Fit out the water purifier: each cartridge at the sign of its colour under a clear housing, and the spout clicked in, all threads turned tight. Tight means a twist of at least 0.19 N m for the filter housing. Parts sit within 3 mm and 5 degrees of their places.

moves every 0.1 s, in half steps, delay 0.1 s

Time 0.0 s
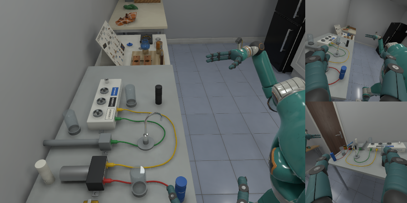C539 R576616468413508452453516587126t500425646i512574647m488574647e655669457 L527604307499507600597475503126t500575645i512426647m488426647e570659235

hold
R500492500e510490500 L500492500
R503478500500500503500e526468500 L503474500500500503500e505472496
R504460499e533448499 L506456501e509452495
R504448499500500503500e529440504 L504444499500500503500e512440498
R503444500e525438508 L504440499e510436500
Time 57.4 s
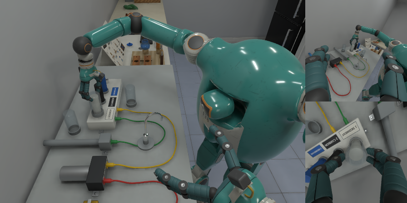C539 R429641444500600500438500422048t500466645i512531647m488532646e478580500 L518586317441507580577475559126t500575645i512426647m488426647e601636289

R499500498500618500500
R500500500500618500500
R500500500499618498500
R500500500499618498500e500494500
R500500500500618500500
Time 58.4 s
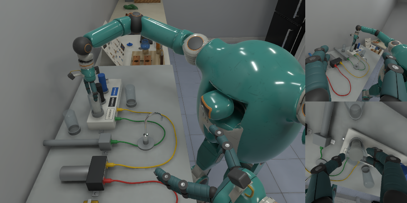C539 R429641444500600500468500595049t500466645i512532647m488532646e478580500 L518586317441507580577475559126t500575645i512426647m488426647e600636288

R500500500500500500500t500498500i500502500m500502500
R500500500500440500500t500497500i500503500m500503500e502492499
R500500500500404500500t500496500i500504500m500504500
R500498500501388502500t500496500i500505500m500504500
R501506502503384500500t500498500
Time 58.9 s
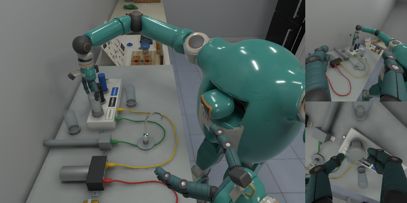C539 R429641444500600500425500566058t500461645i512536647m488536646e478579500 L518586317441507580577475559126t500575645i512426647m488426647e601636289

R500498500501384502500
R500500500500382500500i500501500
R500500500500382500500
R500500500501382502500
R500500500501382502500
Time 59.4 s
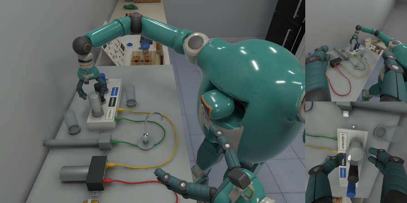C539 R429641444500600500407500462060t500461645i512538647m488538646e478581500 L518586317441507580577475559126t500575645i512426647m488426647e601636289

R500500500500382500500e499498498
R500500500500382500500
R500500500501382502500
R500498500501382502500
R500500500501382502500
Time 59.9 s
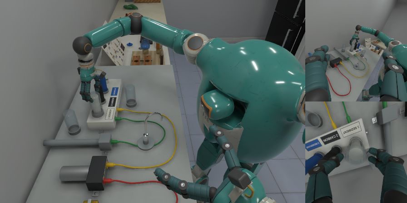C539 R429641444500600500504500400060t500461645i512538647m488538646e478581500 L518586317441507580577475559126t500575645i512426647m488426647e601636288

R500500500501382502500
R500500500501382502500e499500498
R500502500502382499500
R500500500502382499500
R500500500501382502500
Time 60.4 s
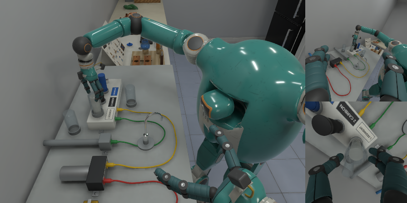C539 R429641444501600500586500450060t500461645i512538647m488538646e478582500 L518586317441507580577475559126t500575645i512426647m488426647e601636289

R500500500500382503500e501496502
R500500500500386500500t500504500i500496500m500496500
R500500500500406500500t500510500i500490500m500495500
R500500500501432502500t500506500i500494500
R500500500501462502500t500501500i500495500m500495500
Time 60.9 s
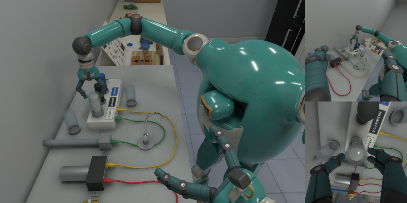C539 R429641444500600500592500538051t500465646i512533647m488534646e478582500 L518586317441507580577475559126t500575645i512426647m488426647e600636288

Rt500501500i500499500m500499500
Rt500506499i500495499m500497500
Rt500512498i500492498m500494499
R500500500500506500500t500515497i500489498m500491499
R500500500499538498500m500491498
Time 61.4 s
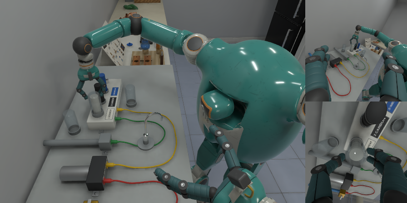C539 R429641444500600500591500542049t500466645i512532647m488533647e478582500 L518586317441507580577475559126t500575645i512426647m488426647e600636288

R502500499499576498500t500514497i500489498m500490498
R502500499500600500500
R502500499500610500500e502490499
R502500499499616498500
R502500499499616498500
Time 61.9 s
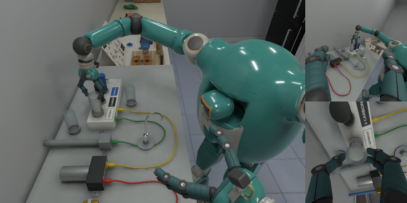C539 R429641444500600500589500454049t500466645i512532647m488532646e478581500 L518586317441507580577476559126t500575645i512426647m488426647e601635289

R502500499499616498500
R502500499500616500500
R502500499500616500500
R500500500499618498500
R500500500497618500500
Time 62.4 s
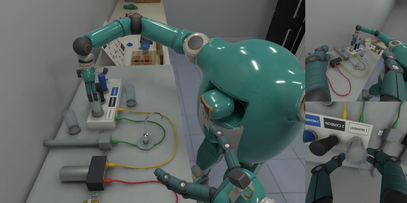C539 R429642444500600500500500400049t500466645i512532647m488532646e478581500 L518586317441507580577475559126t500575645i512426647m488426647e601636289

R499500498497616500500
R499500498499616498500e499494498
R500500500499618498500
R500500500498616501500
R500498500498616501500
